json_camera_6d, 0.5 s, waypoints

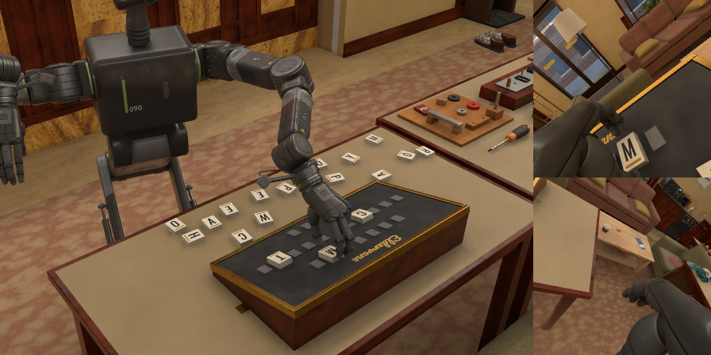R -570 -30 1456, 0 83 56, 22 54 -81, 96, tips 15 -12 123, 21 106 124, 4 106 125, -13 107 122, -28 104 102. L 140 150 1373, 17 92 36, -60 -20 78, 56, tips 15 -11 124, 24 -81 126, 6 -81 125, -10 -42 58, -22 -41 52. Base. Camera 996, 0 -83 -55
{"right": {"position": [-0.570, -0.030, 1.456], "rotation": [0.975, -0.121, 0.186, 0.222, 0.544, -0.809], "gripper": 0.096, "thumb": [0.015, -0.012, 0.123], "index": [0.021, 0.106, 0.124], "middle": [0.004, 0.106, 0.125], "ring": [-0.013, 0.107, 0.122], "little": [-0.028, 0.104, 0.102]}, "left": {"position": [0.140, 0.150, 1.373], "rotation": [-0.782, 0.348, -0.517, -0.600, -0.196, 0.775], "gripper": 0.056, "thumb": [0.015, -0.011, 0.124], "index": [0.024, -0.081, 0.126], "middle": [0.006, -0.081, 0.125], "ring": [-0.010, -0.042, 0.058], "little": [-0.022, -0.041, 0.052]}, "base": [0.000, 0.000, 0.000]}

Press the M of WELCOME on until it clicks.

{"right": {"position": [-0.570, -0.030, 1.456], "rotation": [0.975, -0.121, 0.186, 0.222, 0.544, -0.809], "gripper": 0.096, "thumb": [0.015, -0.012, 0.123], "index": [0.021, 0.106, 0.124], "middle": [0.004, 0.106, 0.125], "ring": [-0.013, 0.107, 0.122], "little": [-0.028, 0.104, 0.102]}, "left": {"position": [0.115, 0.136, 1.402], "rotation": [-0.782, 0.342, -0.521, -0.619, -0.325, 0.715], "gripper": 0.067, "thumb": [0.015, -0.005, 0.124], "index": [0.024, -0.087, 0.126], "middle": [0.006, -0.087, 0.125], "ring": [-0.010, -0.040, 0.065], "little": [-0.022, -0.039, 0.058]}, "base": [-0.001, 0.000, 0.000]}
